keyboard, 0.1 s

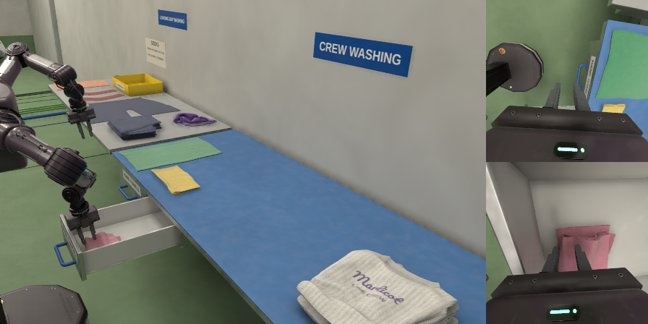R -571 900 1342, 10 99 7, 81 -12 57, 30. L -696 637 1782, 12 99 8, 83 -14 54, 25. Base. Camera 1629, 1 39 92, 100 -2 0

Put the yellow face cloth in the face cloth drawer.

R> r1
